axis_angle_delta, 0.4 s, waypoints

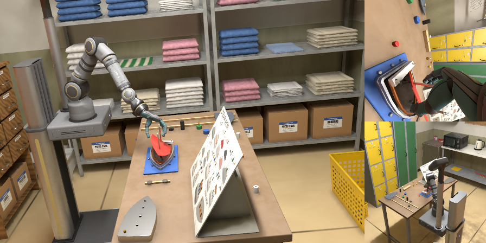R 460 -331 99, -1 -57 -82, 100 -2 0, 53, tips 13 7 104, 18 73 106, 4 72 105. Base. Camera 588 -1821 728, 0 93 -36, 100 -3 -9

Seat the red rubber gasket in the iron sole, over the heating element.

position: 0.0 0.0 0.0; rotation: -0.23 0.66 -0.72 0.1; gripper: 3.0; thumb: 0.1 1.8 -0.2; index: 0.0 -1.2 -0.1; middle: 0.0 -0.9 -0.1
base: 0.0 0.0 0.0
